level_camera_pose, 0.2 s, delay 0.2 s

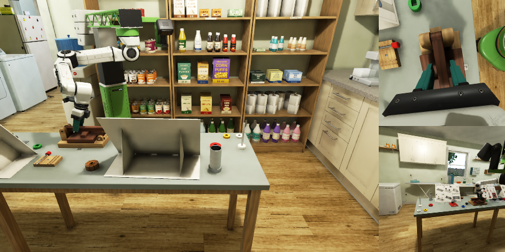R -618 506 1066, -34 94 0, 1 0 100, 40. Base. Camera 601, 0 43 90, 100 1 0
R346626517466594500501500600040 B500500500

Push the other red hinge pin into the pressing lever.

R345618514464593491481502598040
